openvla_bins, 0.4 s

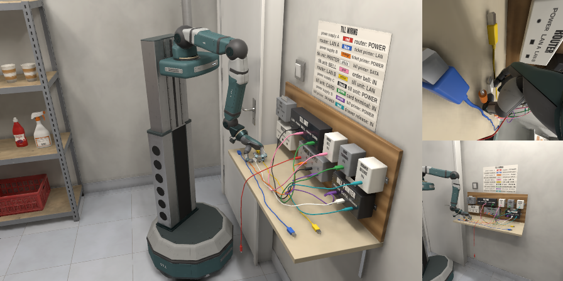R 211 106 1638, 1 92 -38, 100 -3 -4, 10, tips 17 29 106, 18 65 108, 6 44 74. Base. Camera 1664, -3 -91 -41

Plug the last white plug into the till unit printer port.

128 129 127 128 128 129 5 128 128 128 129 125 128 128 128 128 128 128 128
